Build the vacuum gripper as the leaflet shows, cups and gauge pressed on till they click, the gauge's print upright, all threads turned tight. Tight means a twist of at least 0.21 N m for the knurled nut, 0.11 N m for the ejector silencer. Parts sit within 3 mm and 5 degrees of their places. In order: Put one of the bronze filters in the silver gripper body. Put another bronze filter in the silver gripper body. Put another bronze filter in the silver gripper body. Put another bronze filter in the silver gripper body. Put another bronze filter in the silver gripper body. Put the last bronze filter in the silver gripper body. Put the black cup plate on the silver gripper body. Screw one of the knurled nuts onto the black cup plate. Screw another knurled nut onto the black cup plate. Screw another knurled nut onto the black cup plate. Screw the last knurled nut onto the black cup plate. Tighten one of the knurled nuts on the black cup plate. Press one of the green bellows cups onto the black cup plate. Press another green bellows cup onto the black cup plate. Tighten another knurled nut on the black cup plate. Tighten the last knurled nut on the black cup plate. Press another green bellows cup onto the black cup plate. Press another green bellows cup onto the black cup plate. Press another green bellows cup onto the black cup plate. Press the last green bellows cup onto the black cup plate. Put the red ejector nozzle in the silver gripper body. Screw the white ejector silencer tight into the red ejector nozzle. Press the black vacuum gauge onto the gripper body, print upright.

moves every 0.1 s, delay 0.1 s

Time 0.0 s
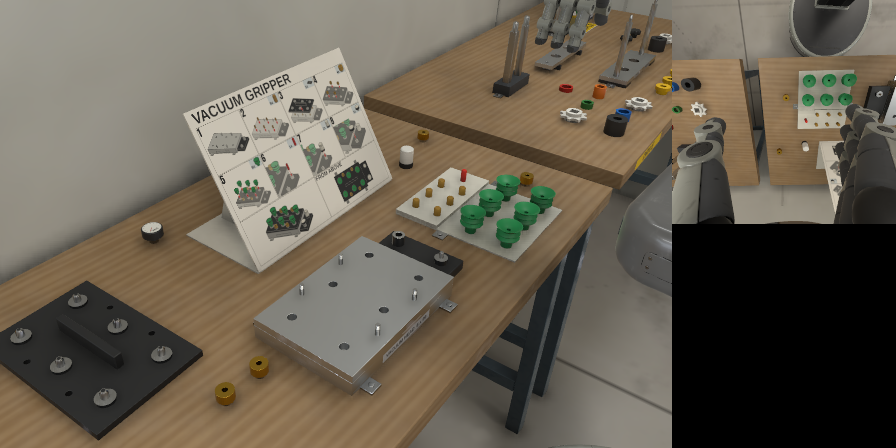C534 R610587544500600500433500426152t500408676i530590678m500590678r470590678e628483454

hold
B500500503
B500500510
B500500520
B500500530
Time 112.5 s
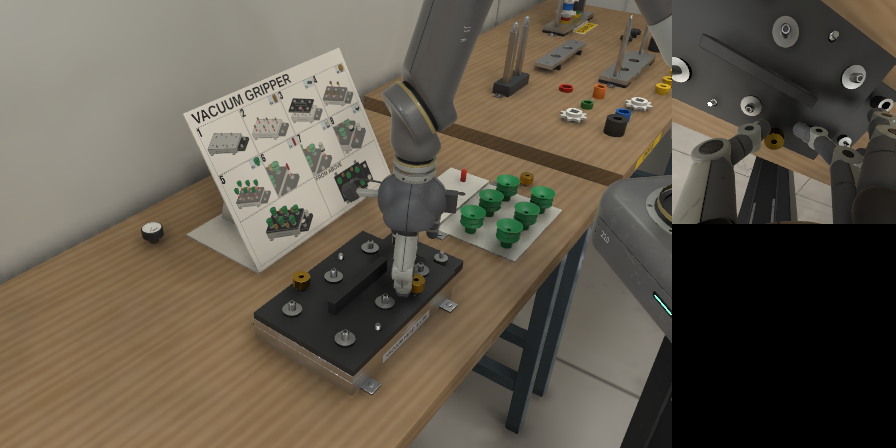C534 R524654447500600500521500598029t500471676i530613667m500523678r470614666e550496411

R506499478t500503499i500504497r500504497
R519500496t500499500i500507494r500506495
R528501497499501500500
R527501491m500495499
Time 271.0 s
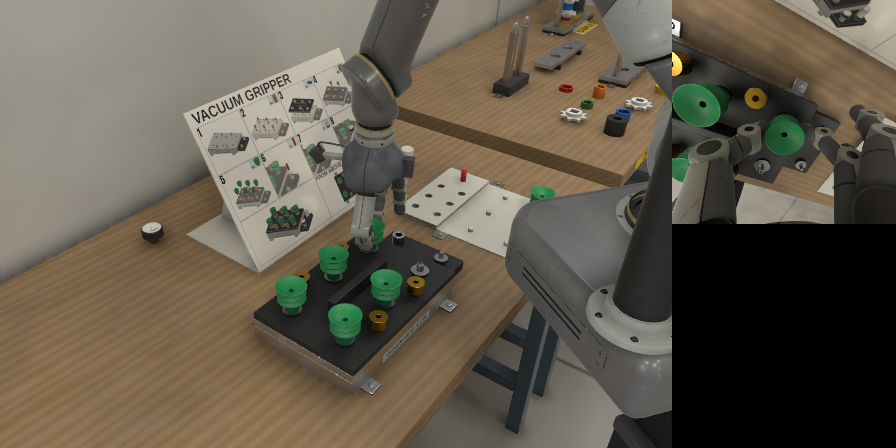C534 R512653472500600502529498596035t500470675i530594676m500529677r470594676e544499431

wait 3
R500504501t500534485m500449473
R501507501499499500500t500515495m500476492
R501508501t500499500m500500501
Rt500498500m500501500
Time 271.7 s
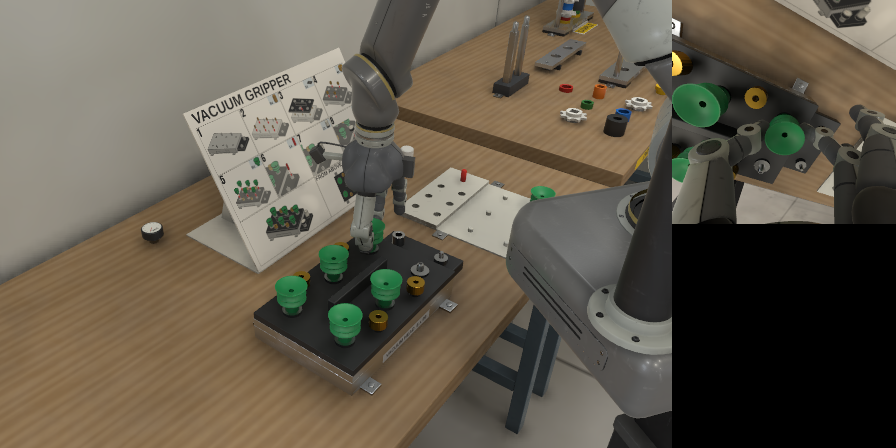C534 R512653472500600501529499596036t500470675i530594676m500529677r470594676e544499432

Rt500498500m500503500
Rt500497500m500503500
Rt500489500i500512494m500511500r500512494
R500497500t500486501i500517491m500511501r500517491
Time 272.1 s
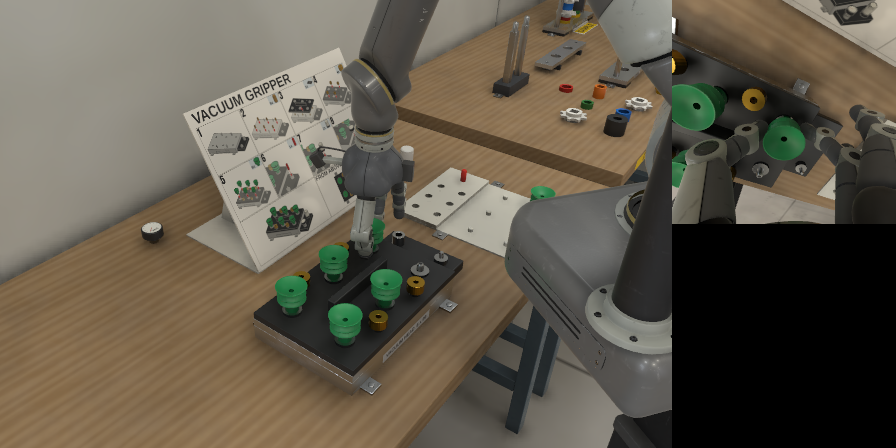C534 R512655472500600501528499596042t500467675i530594676m500532677r470594676e543500433

R500488500t500490501i500521488r500521488
R501478500t500495501i500515490r500515490
R504475501i500512492r500512492
R508477505i500509493r500509493
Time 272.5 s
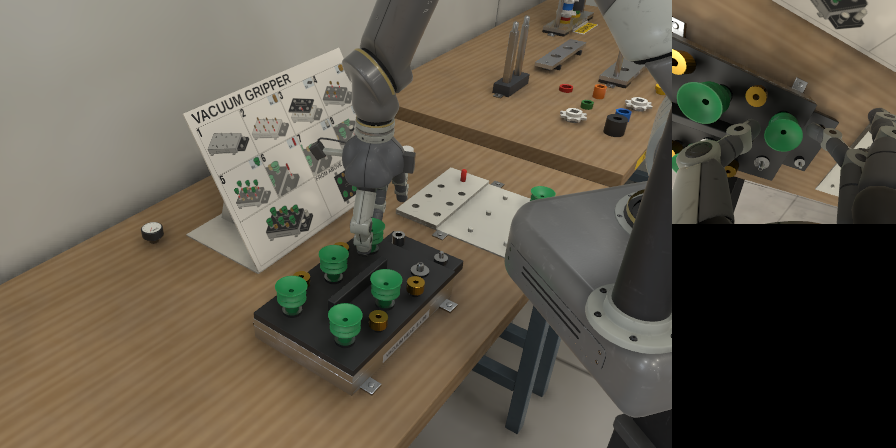C534 R512650472500600501528499596063t500455676i530615665m500542678r470615665e546497430

R519485512i500506495r500506495
R532492519500501500500i500503497r500503497
R544497525500502500500i500505496r500505496
R550499528i500505496r500503497
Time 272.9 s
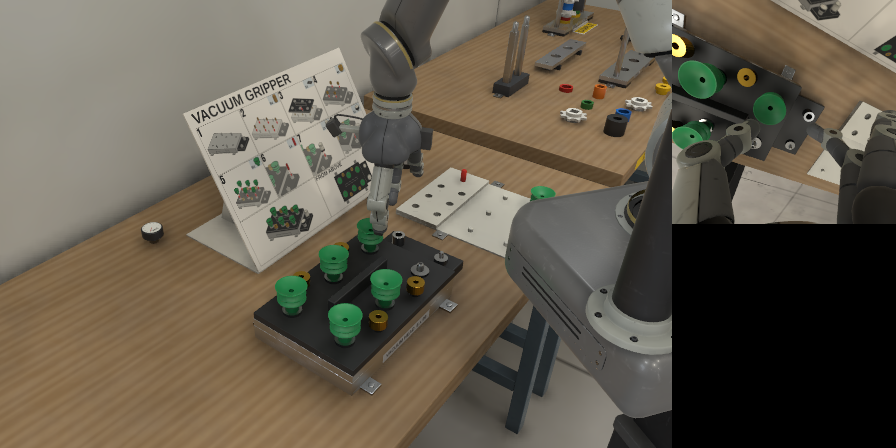C534 R521643477500600501529499596064t500455676i530620661m500542678r470620661e554492430

R552500529499502499500r500504497
R552500530r500501499
R552500530500502500500
R552500529
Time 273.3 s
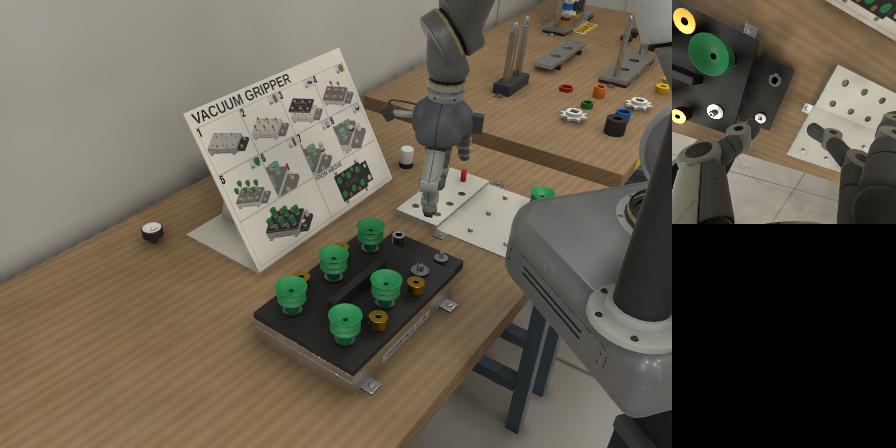C534 R544642490500600500531500595064t500455676i530624658m500542678r470625657e563491438

R552500529500502499500r500502498
R552500530500502499500
R552501530
R552503529500502500500
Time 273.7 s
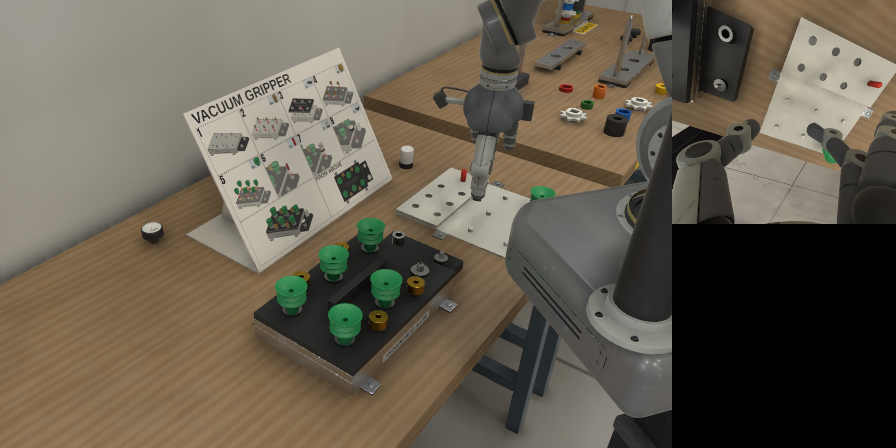C534 R567642503500600500534500594064t500455676i530623658m500542678r470622659e573492447

R551507530
R549512528500502499500
R541517523
R532520519501501500500
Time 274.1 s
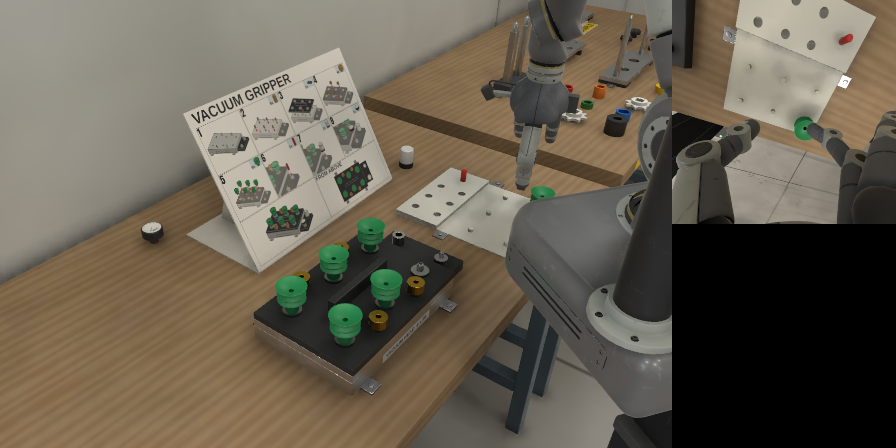C534 R590645515500600499536501593064t500455676i530623658m500542678r470623659e582497458

R522519513501501500500
R513517507
R505510503
hold
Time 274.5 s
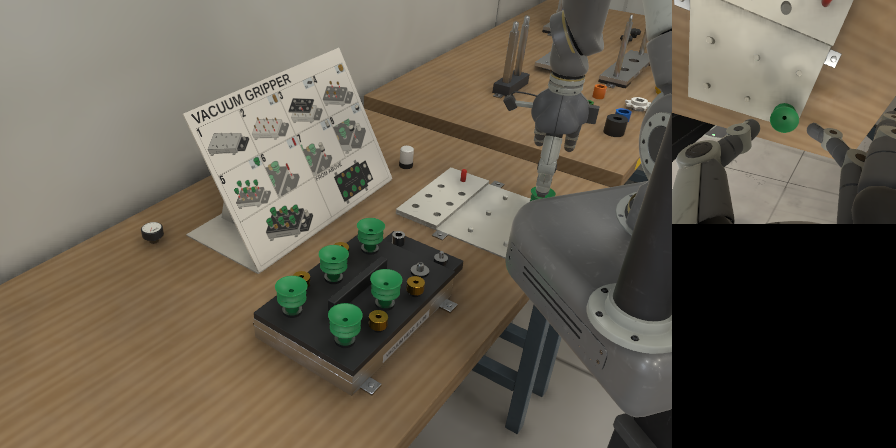C534 R600654522500600499537501593064t500455676i530623658m500542678r470623659e587503467

R500499500
hold
R500501500t500504500m500495500r500502498
R500509500t500505500
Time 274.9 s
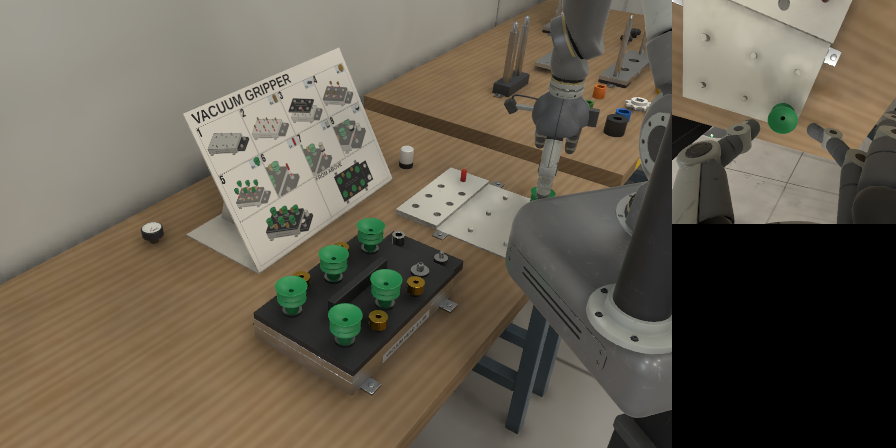C534 R601655522500600500537500593064t500455676i530623658m500542678r470623659e588504467

R499516500t500505500m500495500
R499519500t500505500m500494500
R500517500t500505500m500494500
R500514500t500505500m500494500
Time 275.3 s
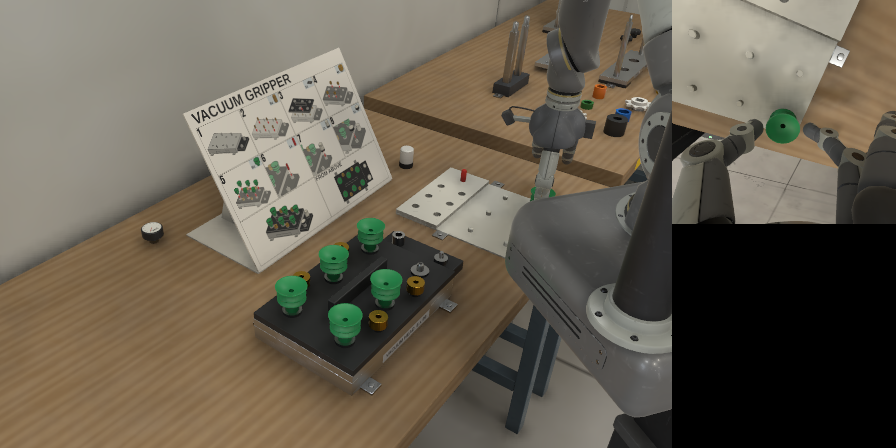C534 R600661522500600500537500593052t500460676i530623658m500536678r470622660e588507471

R500511500t500505500m500494500
R500506499t500505500m500494500
Rt500506500m500494500
Rt500501500m500499500
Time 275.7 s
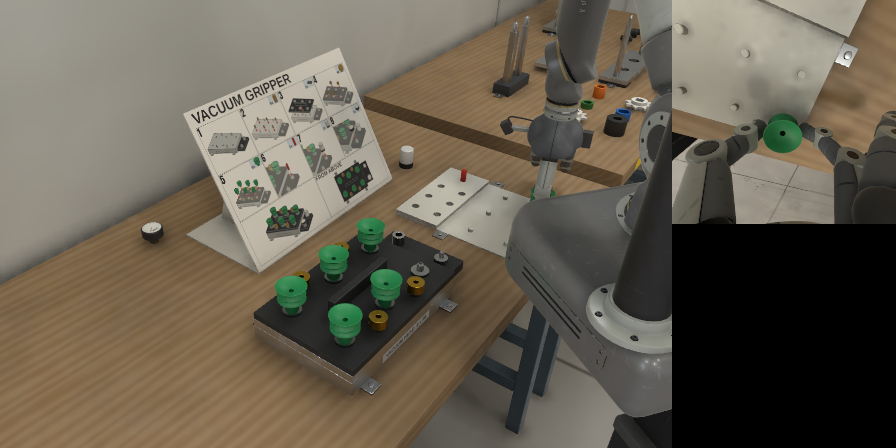C534 R600665522500600500537500593041t500465676i530623658m500530679r470622660e588510474

R500500500t500509497i500499500m500486495r500501499
Rt500517494i500496503m500472489r500498502
Rt500524491i500493506m500463483r500494505
R500498500i500493505m500464485r500492506
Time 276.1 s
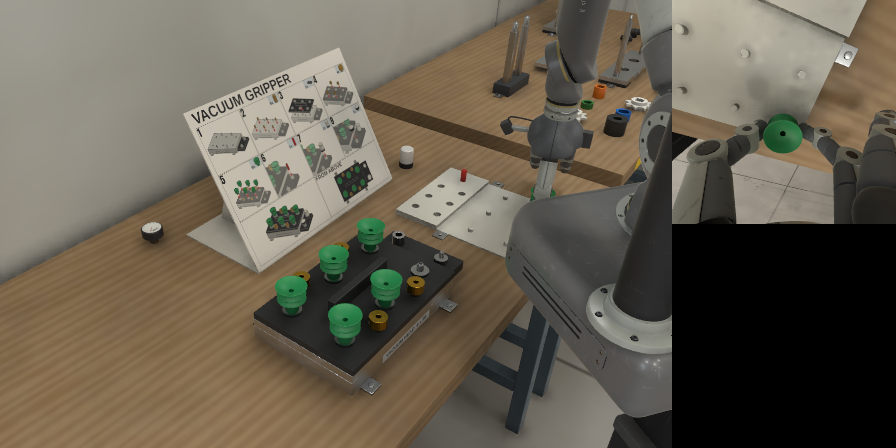C534 R600665522500600500537500593037t500467675i530617663m500528678r470620661e588510474

R500488500t500523492i500494504r500491507
R499477499i500495504m500464485r500493505
R493468493500502500500i500492505r500493505
R485463486500505500500i500492505r500496502
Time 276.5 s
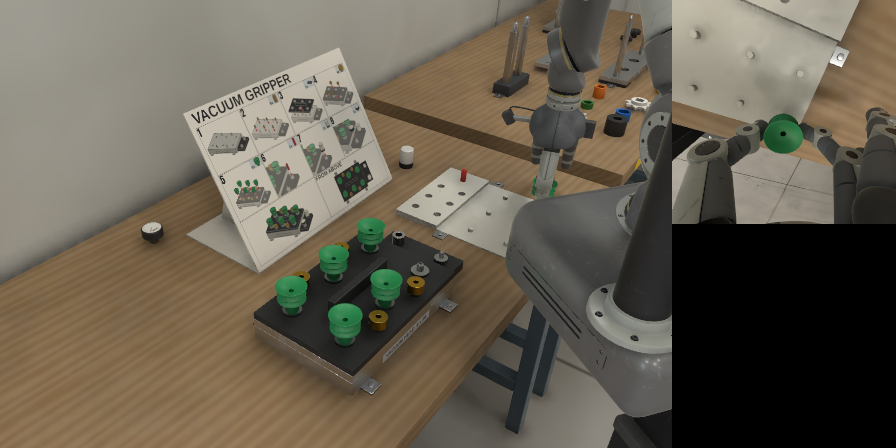C534 R600658521500600500538500593036t500468675i530611668m500528678r470611668e588507471

R475467476500507500500i500495503r500497502
R467475467499510500500i500496502r500498501
R461485462499512500500i500496502r500496502
R458492460499512500500
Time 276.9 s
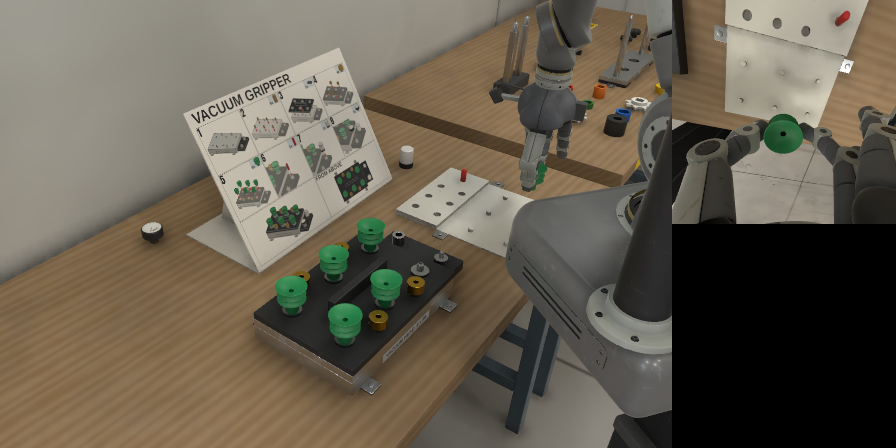C534 R588645509500600501550500587036t500468675i530603673m500528678r470607671e582495456

R458496459499512500500i500496502r500496502
R458499459500512500500r500496502
R458500460500512500500i500497501r500495502
R458500460499512500500
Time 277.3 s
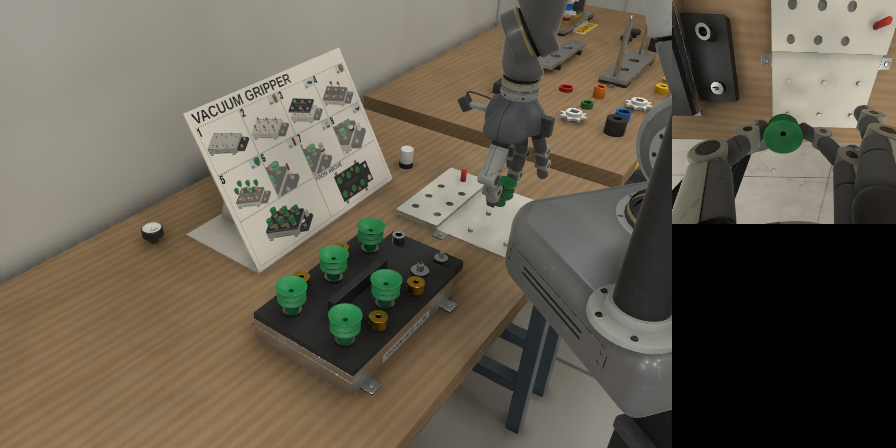C534 R569644491500600501565499576036t500468675i530599675m500528678r470601674e572490442

R458500460499512500500i500498501r500496502
R458500459500512501500i500497501r500496502
R459501459500513501500
R460501461499512500500
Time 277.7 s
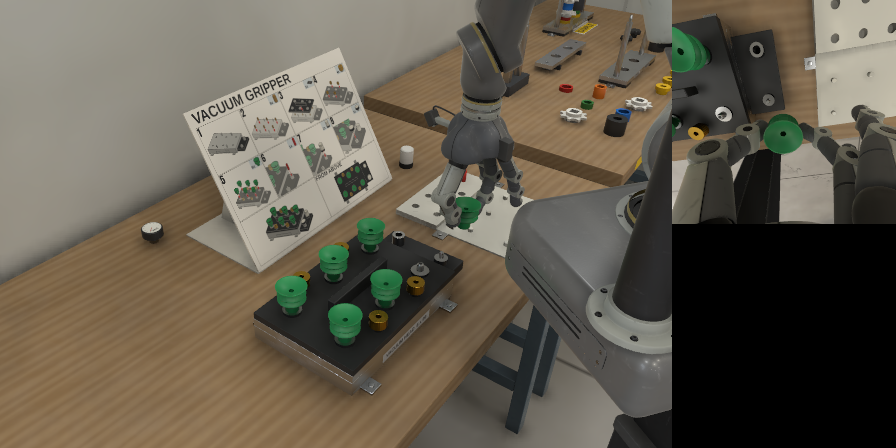C534 R550644473500600501578499562036t500468675i530596676m500528678r470596676e564487430

R464502466499510500500
R470504471500509501500
R478506478500507501500
R485506486499504501500
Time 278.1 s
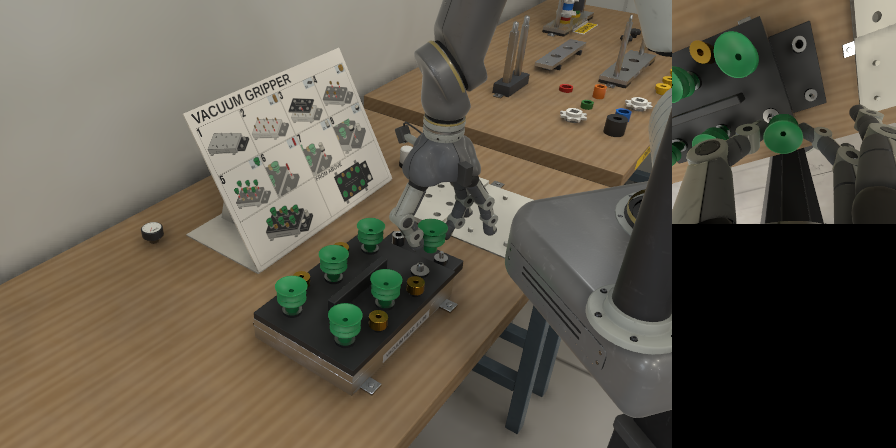C534 R535645459500600501587499549036t500468675i530594676m500528678r470595677e557488420

R492504493
hold
R501500500500500500500
hold
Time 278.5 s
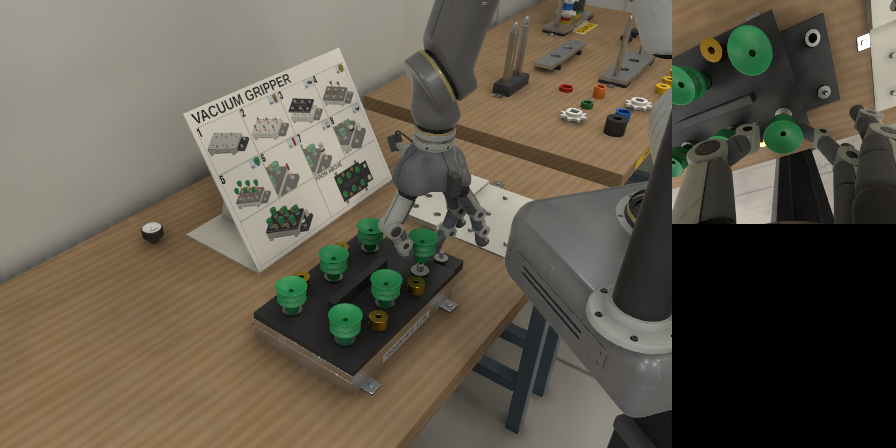C534 R532647456500600500588500547036t500468675i530594676m500528678r470595677e554489419

hold
Rt500527490i500501500m500457480r500501499
R500501500t500537484m500445468
R499504500t500539483m500443466
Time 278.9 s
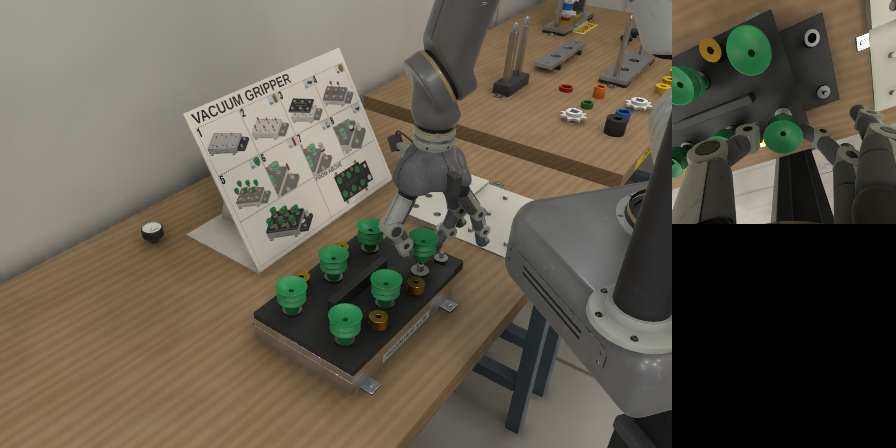C534 R532647456500600500588500547036t500468675i530595676m500528678r470595676e554489419

R499505500t500539482m500443465
R500505500i500499500r500499500
R500505500
R500505500
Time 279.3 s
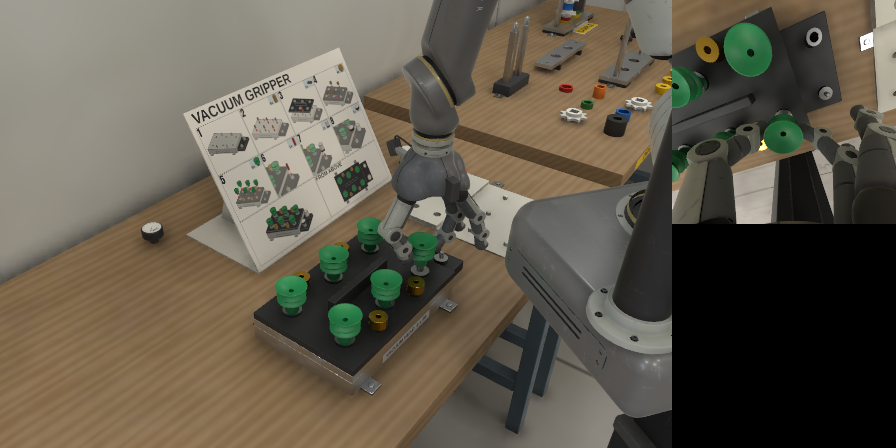C534 R532649456500600500588500547035t500468675i530595676m500527677r470595676e552490420

R500505501
R500505500
R500506500
R500506500
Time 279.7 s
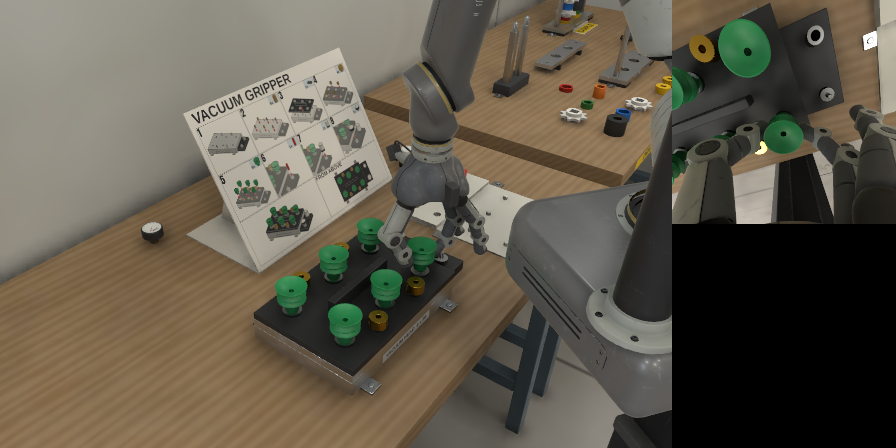C534 R532651456500600500588500547035t500469675i530594676m500527677r470594676e551491422

R500505500
R500506500
R500508500
R500510500
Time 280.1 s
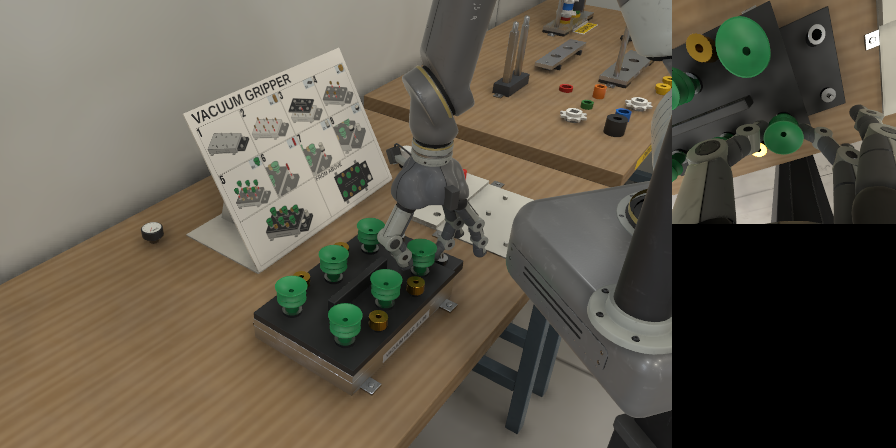C534 R532652456500600500588500547035t500469674i530594676m500528677r470594676e550492423

R500512500
R500513501
R500511501
R500500501
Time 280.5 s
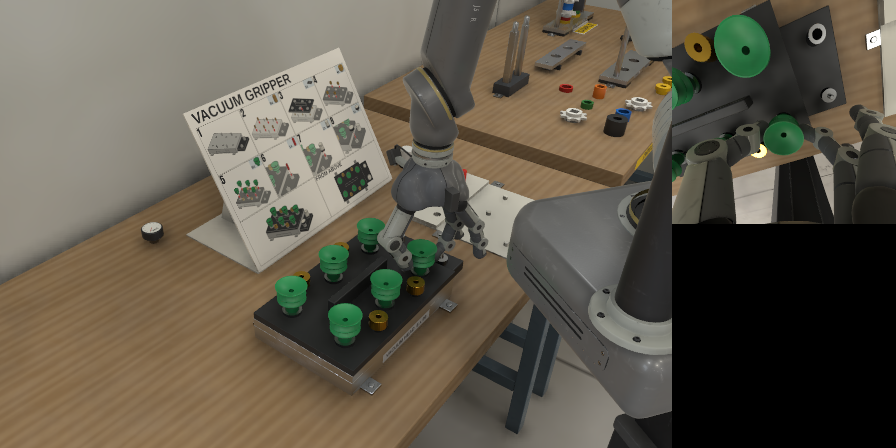C534 R532653456500600501588500547035t500469674i530594676m500528676r470594676e549492424

hold
hold
hold
hold
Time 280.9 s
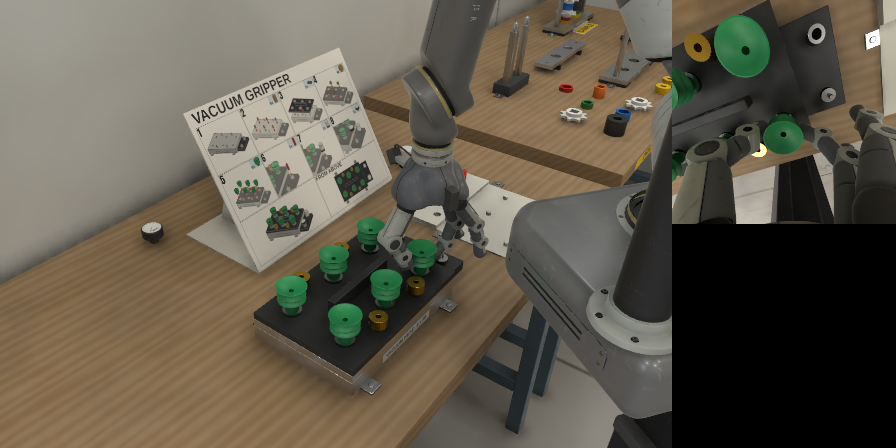C534 R532653456500600500588500547035t500469674i530594676m500527677r470594676e550492423

hold
R500500500
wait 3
R500501501t500524492m500462484
R500502501500499500500t500504499m500493499
Rt500499500m500501500
Rt500498500m500502500
